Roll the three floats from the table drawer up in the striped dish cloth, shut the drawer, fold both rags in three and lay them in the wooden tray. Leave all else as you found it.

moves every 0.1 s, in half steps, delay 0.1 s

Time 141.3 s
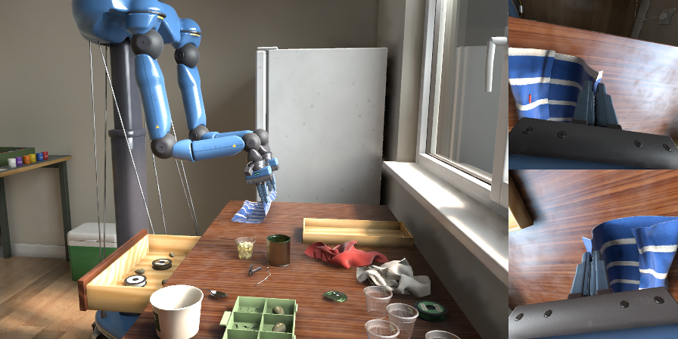C510 R510594631527596496405527517003e417541630 L519595688526596496595473486007e436540729

R441492511495500478500 L445494509497504479500
R445496509497500479500 L447498508497502479500
R457500506497500484500 L458500508497500484500
R471500504498500490500 L472502506498502490500
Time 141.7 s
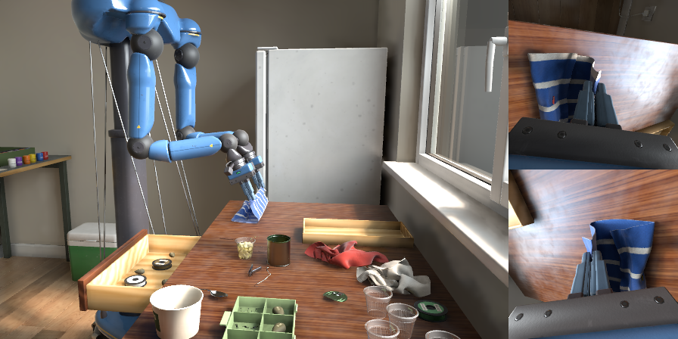C510 R498593633541591493411542516003e396541629 L507594691541591493589458484007e419541739

R486500504500500496500 L488502503
L498502501499500498500
hold
hold
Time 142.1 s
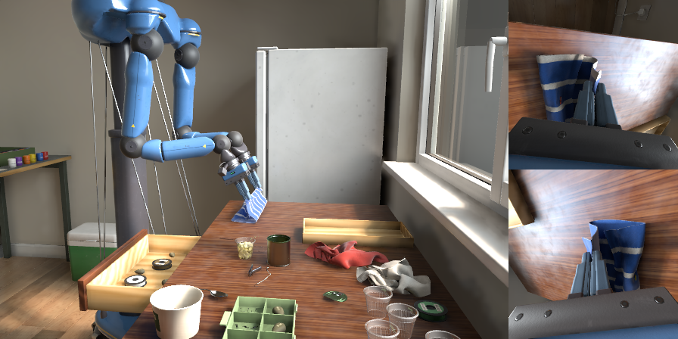C510 R495593634544589493412545516003e390540628 L505594691545589492588455484007e414540743

hold
hold
hold
hold
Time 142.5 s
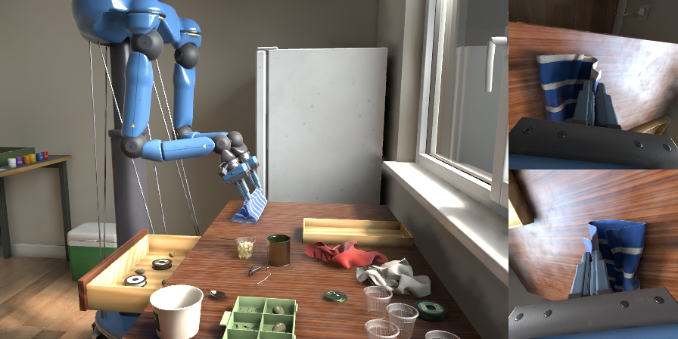C510 R495593634544589493412545516003e390540628 L505594691545589492588455484007e414540743

hold
R492502501499500498500 L492500501
R481504502498500496500 L479500503500500496500
R469508505499500494500 L467504506499500494500
R459512507499500492500 L458508508499500492500
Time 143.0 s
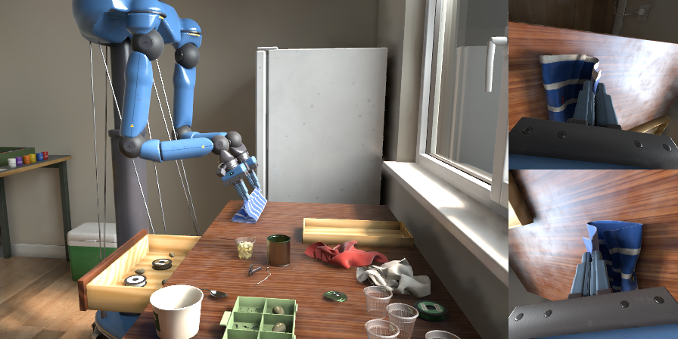C510 R493594634546589492413547515003e385539627 L502594691546588492587453484007e411540747

R456514509498500490500 L456512509498500490500
R458518508498500490500 L456516509499500492500
R458522508499500492500 L457520506499500492500
R459526507499500492500 L459524505499500492500
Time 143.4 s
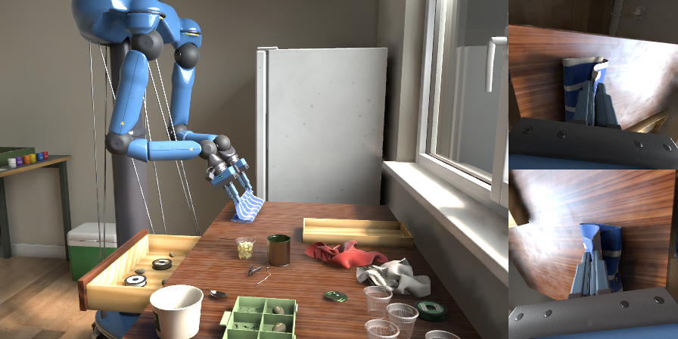C510 R484597636551585491416552515003e377536623 L493597693551585491584448485007e406538753

R461528506500500491500 L461528506499500492500
R461530506500498491500 L462530508499500492500
R463530505499498492500 L464530507499500492500
R467528506499500492500 L467528506499500492500
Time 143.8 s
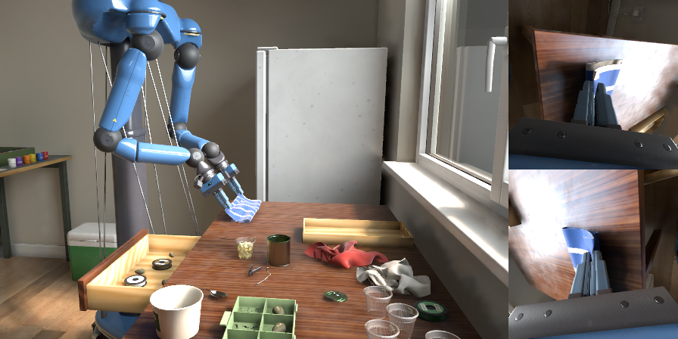C510 R475603637557582491419558514003e369533617 L484603695557582490580442486007e404535762

R476522504 L476522504
R484516503499500498500 L484516503499500498500
R494508501499500498500 L492508501
L496502502
